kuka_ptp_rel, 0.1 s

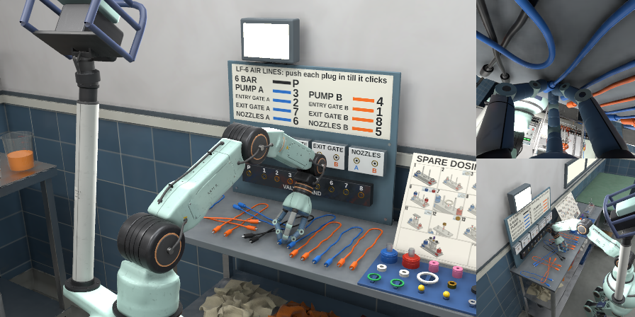R joints -3 51 61 -2 94 92, 477 24 872, -57 -6 -82, 5 -100 4, 5, tips 0 -23 143, 1 0 144, -8 0 146. Torso joints 230. Base. Camera -728 -995 1677, 67 67 -32, 70 -71 -3

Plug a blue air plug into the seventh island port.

GRIP(41.5)
